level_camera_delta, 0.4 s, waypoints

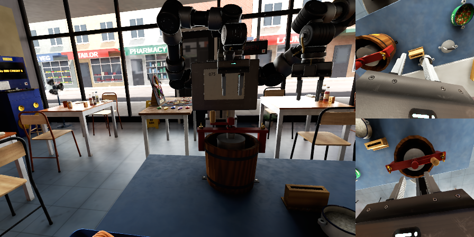R 206 94 700, 0 100 0, -99 0 17, 48. L 466 120 649, 0 100 0, 75 0 -66, 44. Base. Camera 482, -1 26 97, 100 5 0

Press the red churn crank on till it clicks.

done
